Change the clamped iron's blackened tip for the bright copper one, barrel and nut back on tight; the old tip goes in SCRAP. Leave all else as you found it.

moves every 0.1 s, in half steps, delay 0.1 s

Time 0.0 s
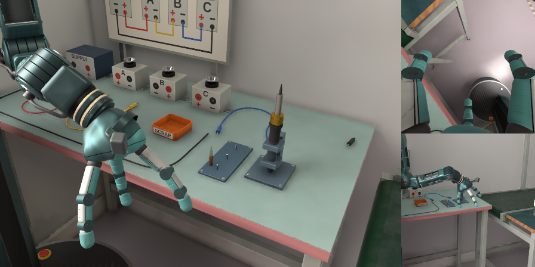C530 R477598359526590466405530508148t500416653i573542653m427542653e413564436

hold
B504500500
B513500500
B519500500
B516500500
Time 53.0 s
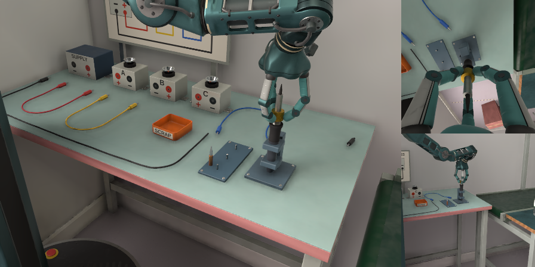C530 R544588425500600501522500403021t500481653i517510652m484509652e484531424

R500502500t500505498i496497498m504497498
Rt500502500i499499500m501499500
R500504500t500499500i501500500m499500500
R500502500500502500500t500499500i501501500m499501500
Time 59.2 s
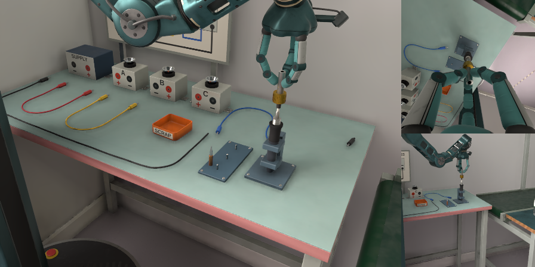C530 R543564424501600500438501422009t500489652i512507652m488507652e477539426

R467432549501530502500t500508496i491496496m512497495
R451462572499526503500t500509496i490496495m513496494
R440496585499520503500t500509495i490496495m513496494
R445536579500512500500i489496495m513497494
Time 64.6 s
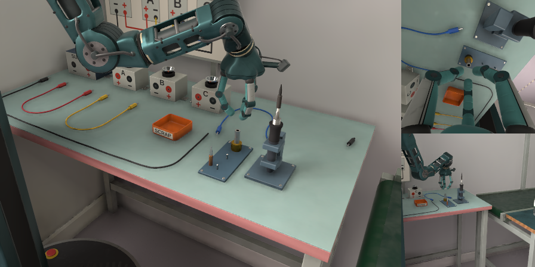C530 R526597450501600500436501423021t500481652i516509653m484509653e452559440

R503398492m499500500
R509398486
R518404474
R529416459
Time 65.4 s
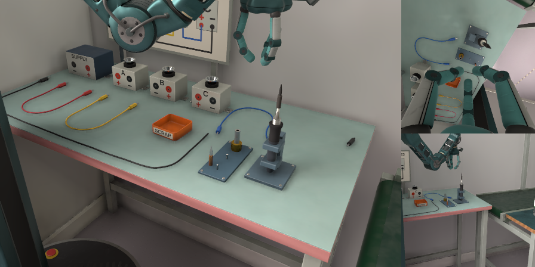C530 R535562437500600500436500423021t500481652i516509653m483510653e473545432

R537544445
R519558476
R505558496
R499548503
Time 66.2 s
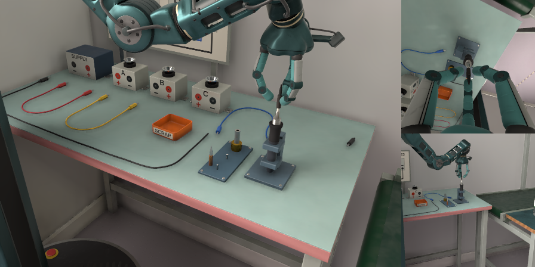C530 R543578425500600500436500423021t500481652i516509653m483510653e472544427

R500502500
hold
hold
R500498500t500505500i495497500m505497500
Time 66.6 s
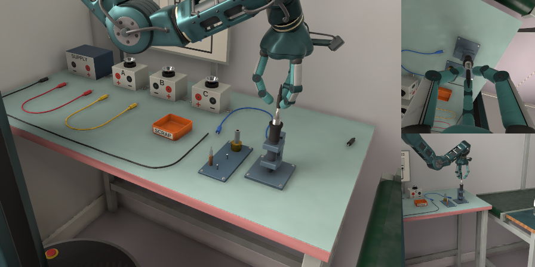C530 R543580425501600500436500423021t500481652i516509653m483510653e472545428

hold
Rt500505500i495497500m505497500
Rt500505500i495497499m505497499
Rt500505500i495497499m505497499
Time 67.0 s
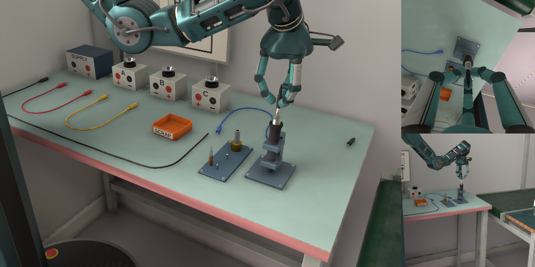C530 R544579425500600500436500423010t500487652i511507653m488507653e472545427

Rt500505500i497498500m505497500
Rt500501499i498499499m501499499
Rt500509495i487493492m512493492
Rt500517490i478487484m521488484
hold
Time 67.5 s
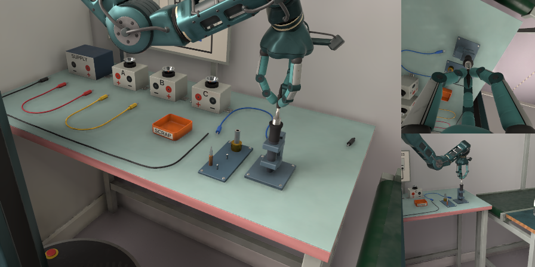C530 R544579425500600500436500423004t500490652i509505652m491505652e472545427

R500494500i480488486m519489487
R498486501t500515491
R498478501t500516490i479488485m521488485
R498470501t500518488i477486482m523487482
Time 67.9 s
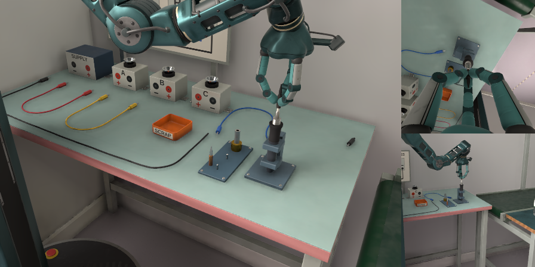C530 R544579425500600500436500423003t500490652i509505652m491505652e472544427

R498464501t500520487i474485480m526485480
R498462501t500521486i473484478m527484478
R495450504t500520487
R486444509
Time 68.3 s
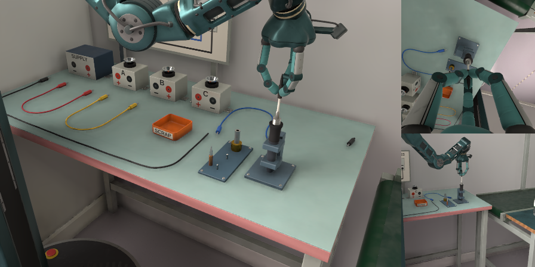C530 R543571425501600500436500423002t500491651i508505652m491505652e475542427

R471458524
R444486545497500499500t500517489i476487482m525486481
R426514558494502496500t500514492i480489486m521488485
R421532562493504494500t500517490i477487483m524486482
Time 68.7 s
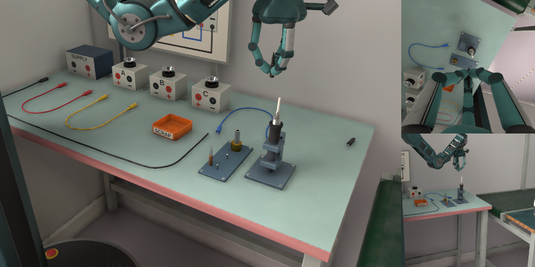C530 R537564430502600499436500423002t500491651i508505652m491505652e472545429

R424546564491504493500t500519488i475486480m527485479
R427554560490504491500t500518489i476487482m526485480
R430558557490504491500t500513493i481490487m521488486
R432560556490504491500i481490487
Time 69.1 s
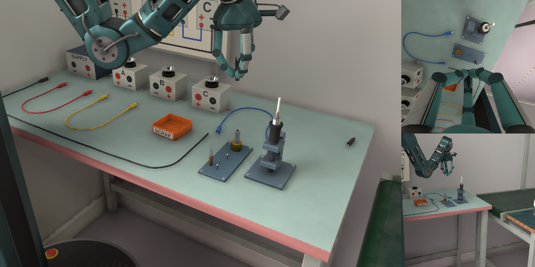C530 R519575445509599491433499425002t500491651i508505652m491505652e449561441

R430560557488504492500i481490487m521488485
R430560557488504492500t500514492i481490487
R432560556490504491500
R433562556492504490500
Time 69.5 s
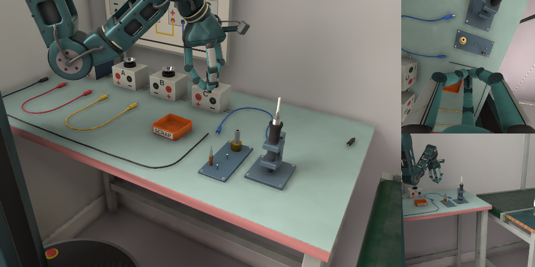C530 R506586455514598483431498427003t500491652i508505652m491505652e431566445

R435566553492504490500
R439568549490504491500i481490487
R449568541493502494500i481491487
R463562531496500495500i481491487
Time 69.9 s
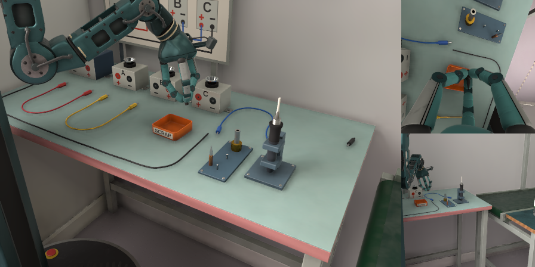C530 R491602468521594475429497430003t500491652i508505652m491505652e410567439

R477550519i481491487
R489536511i481491487
R497522503i481491487
Ri481491487
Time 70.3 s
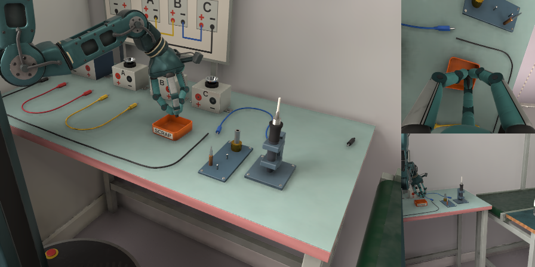C530 R486612471522594474429497430003t500491652i508505652m491505652e407566436

Ri481491487
Ri481491487
Ri481491487
R500504500i481491487
R500508500i481491487
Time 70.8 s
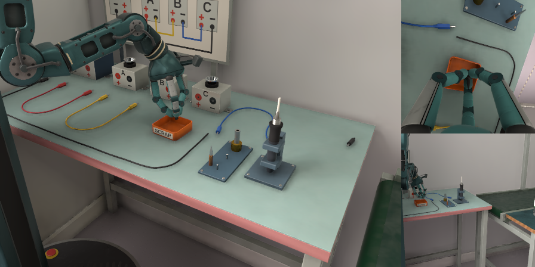C530 R486612471522594474429498430003t500491652i508505652m491505652e407566436

R500518500i481491487
R500530500i481491487
R500534500i481491487
R500530500t499514492i481492487
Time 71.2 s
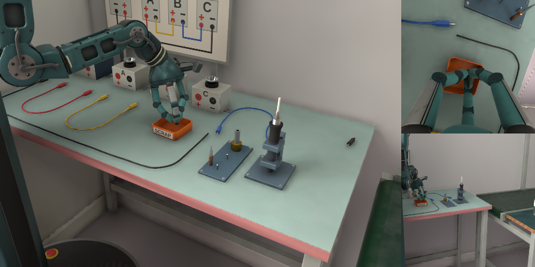C530 R486618471522594474429497430003t500491652i508505652m491505652e407566436

R500522500t499514492i481492487
R500518500t499514492i480492487
R500512500t499514492i480492487
Rt499514492i480492487
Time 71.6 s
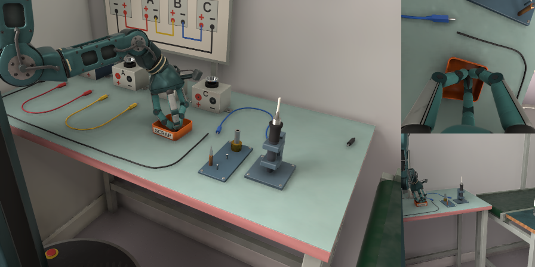C530 R486622471522594474429497430003t500491652i508505652m491505652e407566436

Rt499514492i480492487
Rt499514492i480492487
Rt499514492i480492487m522487484
Rt500507496i490496494m512493493
Rt500501500i499500500m501500500
Rt500499500i501500500m499500500
Rt500499500i501500500m499501500
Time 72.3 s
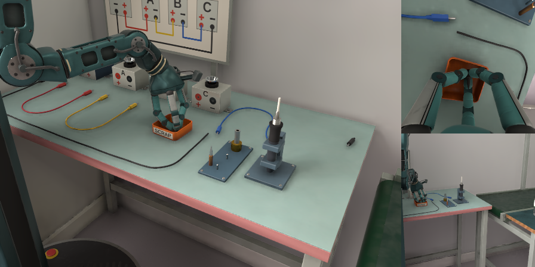C530 R486622471522594474429498430005t500490652i510505652m490506653e407566436

Rt500498499i501501499m499501499
Rt500498499i502501499m498501499
Rt500497499i502501499m497502499
Rt500498500i502501500m498501500
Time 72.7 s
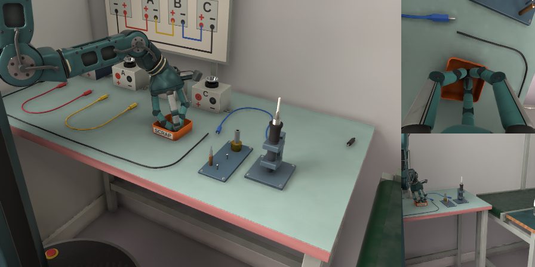C530 R486622471522594474429498430010t500487651i511506651m488507652e407566436

R500494500t500498501i502501501
R499486503
R495474504t500499501
R494460507
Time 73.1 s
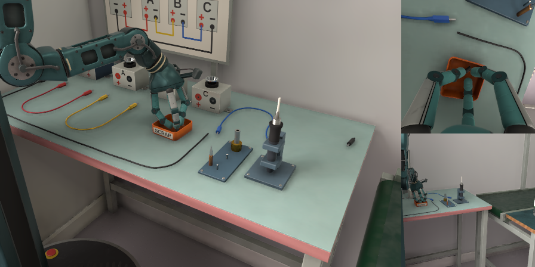C530 R486619472522594474429498430014t500485652i513508652m486508652e407566436

R494442507500502500500t500499500i501501500
R495422508503506501500
R503418492508510505500
R522430462514516509500
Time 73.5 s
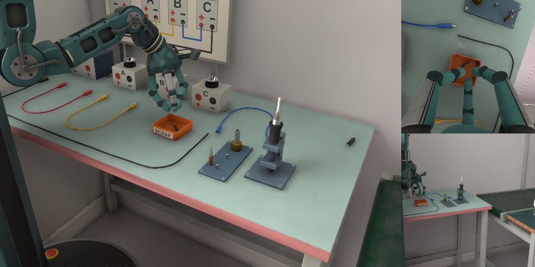C530 R485606473521595475427499432015t500484652i514508652m486508652e408566436

R541454433517520511500
R554476413517522511500
R560492404517524511500
R560500400519524510500
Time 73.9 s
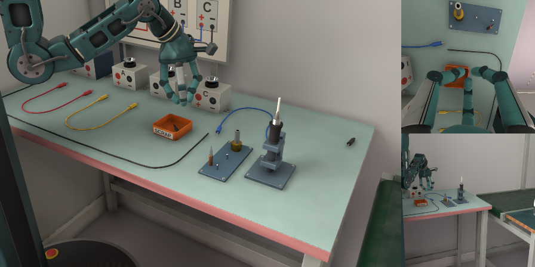C530 R495598456509599487416501445016t500484652i514508652m486508652e416567442

R559508402519522510500
R558520405517520511500
R548534419512516508500
R534546442506510504500
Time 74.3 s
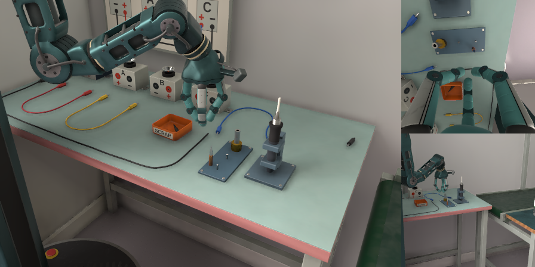C530 R507602436501600499409500458016t500484652i514508652m486508652e429566440

R520546469
R508534486
R501520497
R500510500
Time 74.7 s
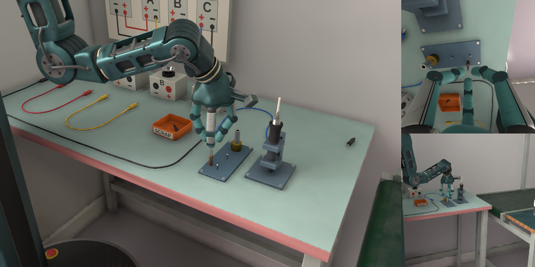C530 R510609432500600500408500460016t500484652i514508652m486508652e431566439

R500504500
hold
hold
hold
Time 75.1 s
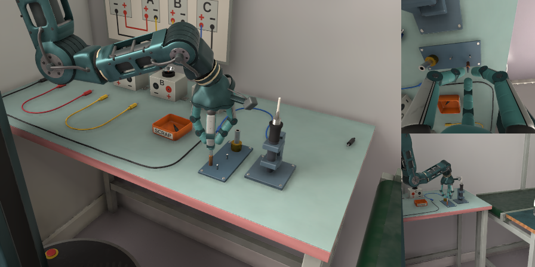C530 R510610432500600500408500460016t500484652i514508652m486508652e430566439

R499506503t500498500i501501500m498501500
R498514501
R498526501
R500534500
R500538500
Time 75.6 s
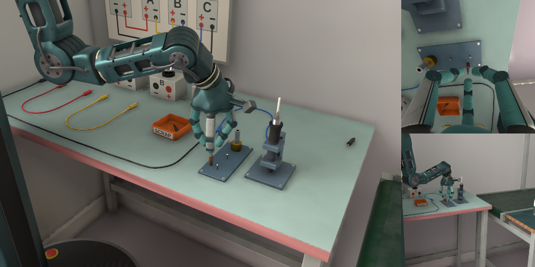C530 R509614432500600500408500460019t500482652i515509652m485509652e429566440

R500538500
R500530500
R500518500
R500508500
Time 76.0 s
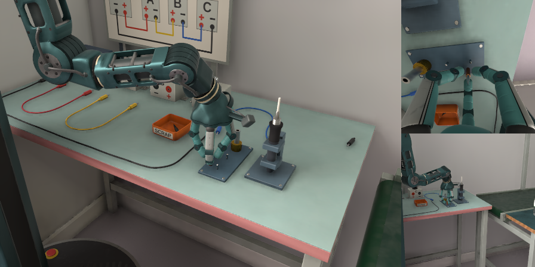C530 R509621432500600500408500460019t500482652i515509652m485509652e429566440

hold
hold
hold
Rt500505500i496498500m503498500
hold
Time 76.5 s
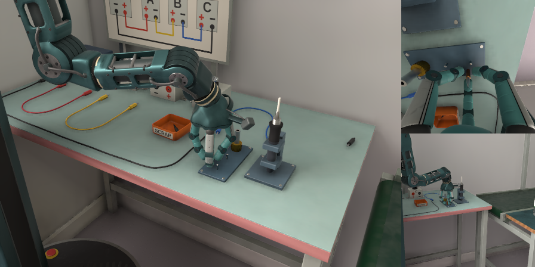C530 R509622432500600500408500460019t500482652i515509652m485509652e429566440

Rt500505500i496498500m504498500
Rt500505500i496498500m504498500
Rt500505500i496498500m504498500
Rt500505500i496498500m504498500
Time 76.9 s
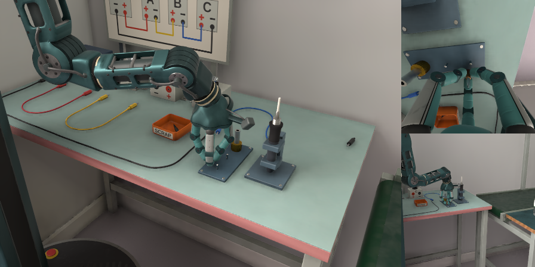C530 R509622432500600500408500460007t500489653i510506653m489506652e429566440

Rt500501499i498499499m501499499
Rt500503497i494497496m505497496
Rt500505496i493496495m507496495
Rt500505497m507496496
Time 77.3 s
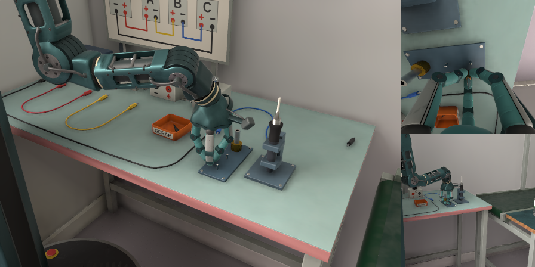C530 R509622432500600500408500460005t500490652i509505652m490506652e429566440

R500496500i494497497
R500488500
R500476500
R500462500t500504499
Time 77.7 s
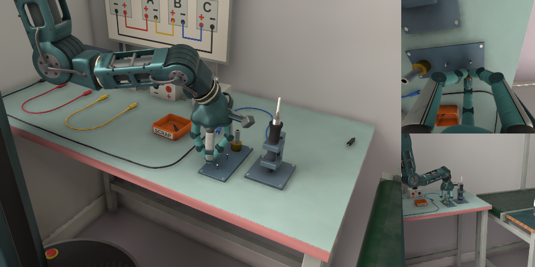C530 R509620432500600500408500460005t500490651i509505652m490506652e429566440

R500444500
R500424500
R500408500
R502396499
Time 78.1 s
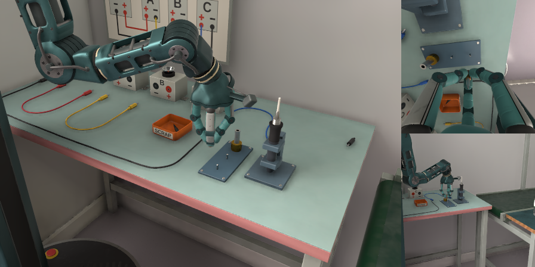C530 R509606432501600500409501460005t500490652i509505652m490506652e430566439

R507392497
R512390498
R522394496
R534398493
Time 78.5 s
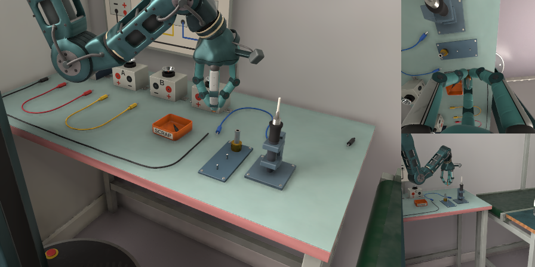C530 R512580431501600500408501460005t500490652i509505652m490506652e444562436

R551410489
R573430485501500502500
R591458480
R601486478
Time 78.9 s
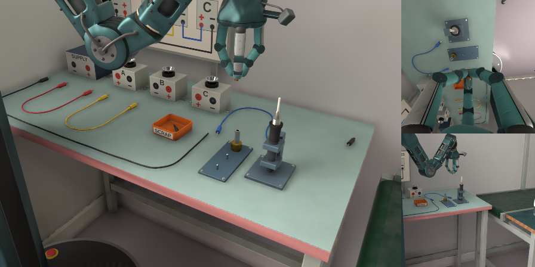C530 R524566429500600500408500460005t500490652i509505652m490506652e459555433

R593510479
R573526485
R546532491
R519532495
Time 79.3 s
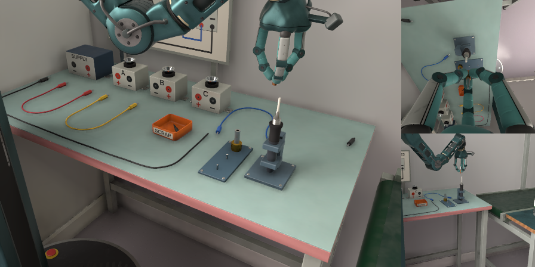C530 R542568425499600500408499460005t500490652i509505652m490506652e471546430

R506524498
hold
hold
hold
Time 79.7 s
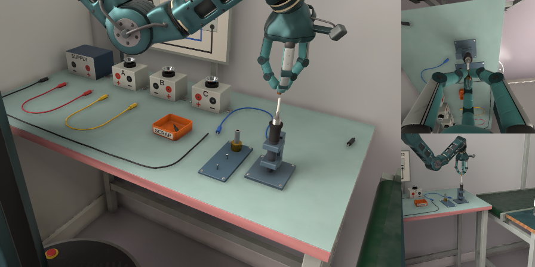C530 R543572425500600500408500460005t500490652i509505652m490506652e471546430

R500506500
R502512499
R502516499
R500516500
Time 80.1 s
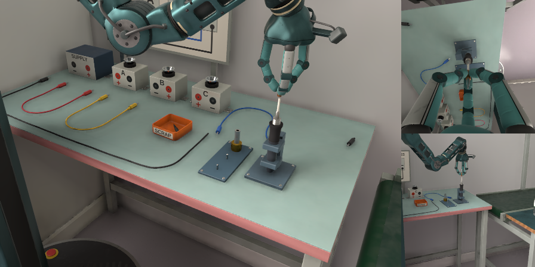C530 R544573425500600500408500460005t500490652i509505652m490506652e471546430

R500518500
R500518500
R500518500
R500516500
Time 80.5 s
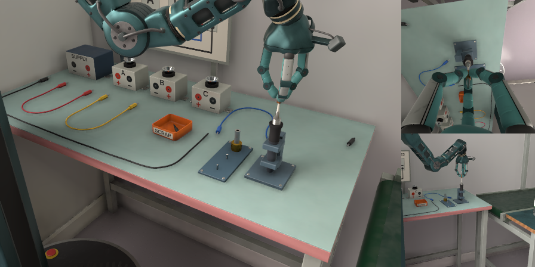C530 R544578425500600500408500460005t500490652i509505652m490506652e469548431

R500514500t500505497i494498497m506496497
R500512500
R500508500
hold
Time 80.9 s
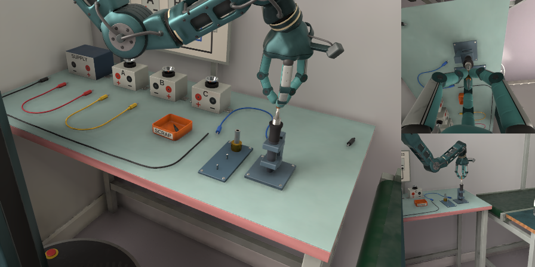C530 R544580425500600500408500460004t500491652i509505652m489506652e469548431

Ri494498497m506496497
Ri494498498m506496497
Rt500503499i496499498m505497498
Rt500501499i499500499m502499499
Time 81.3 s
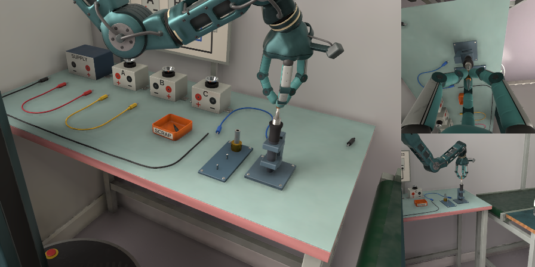C530 R544580425500600500408500460004t500491651i509505652m489506652e468548431

R498500501t500499500i501500500m499500500
R500494500t500499500i501501500m499501500
R500486500t500498500i501501500m498501500
R500472500t500498500i502501500m498501500
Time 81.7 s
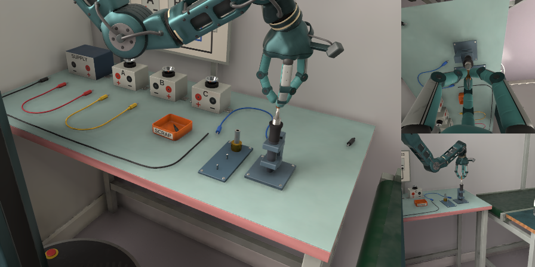C530 R544579425500600500408500460008t500489652i510506652m488507652e469548431

R498460501t500494500i505503500m495503500
R499442503t500493500i506503500
R493432509500498500500
R476440537500490500500i503502501
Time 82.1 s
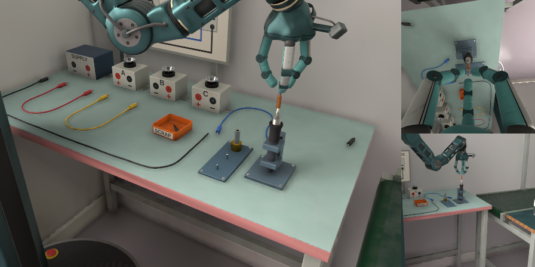C530 R543569425500600500409500460019t500483652i515509652m484509652e471546430

R453462567500482500500t500498501
R442488582500476500500
R440516583501476502500
R452552570501476502500
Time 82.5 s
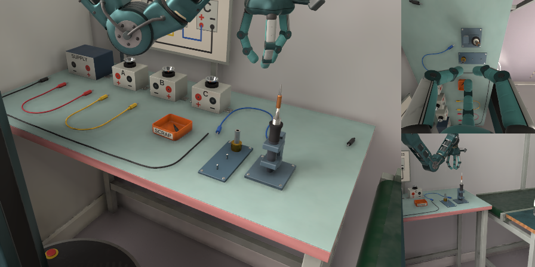C530 R534563439501600500415501447023t500480653i517510653m483510652e470548435

R464582550501474502500
R477598530501474502500
R489606517500476500500
R497608508500476500500
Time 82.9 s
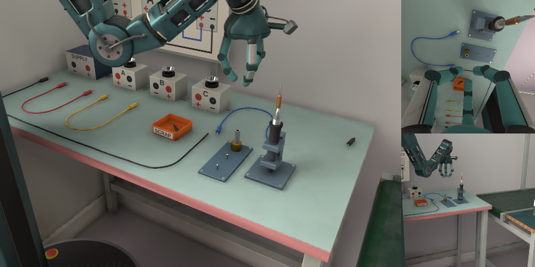C530 R527584449500600500428500431023t500480653i517510653m483510652e456557440

R497604503500480500500
R500590500502488499500
R500572500502494499500
R500548500
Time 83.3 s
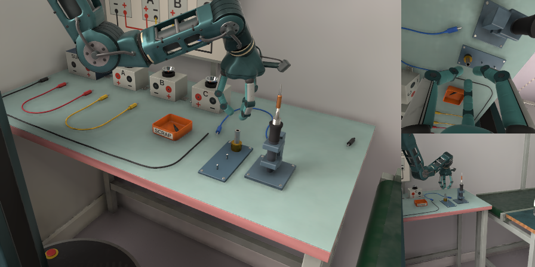C530 R526602450500600500435500424023t500480653i517510653m483510652e451560440

R499530498
R500514500
R500506500
hold
